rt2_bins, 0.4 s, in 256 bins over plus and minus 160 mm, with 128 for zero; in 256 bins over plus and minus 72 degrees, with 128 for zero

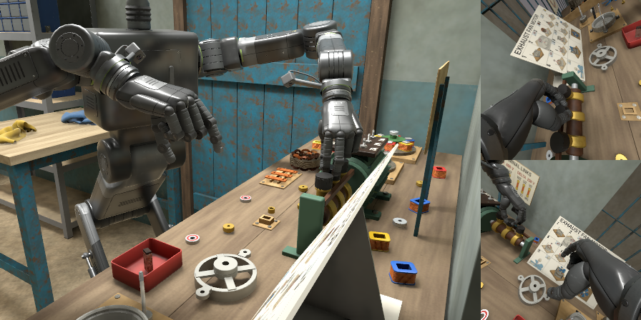R 513 -153 240, 19 29 -94, 82 48 31, 51, tips 15 2 124, 15 91 126, 6 44 74, -10 41 66, -22 39 60. L 554 147 157, 1 0 -100, -74 68 -1, 13, tips 24 -34 123, 23 -58 124, 5 -66 125, -10 -43 56, -22 -42 51. Camera 1002 -451 414, -74 60 -32, 63 78 1

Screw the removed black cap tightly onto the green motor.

0 128 129 128 128 128 128 119 128 128 128 128 128 128 128 128 128 128 128 128 128 128 128 128 129 132 128 128 128 112 126 164 136 130 99 132 129 101 133 128 129 133 128 130 132
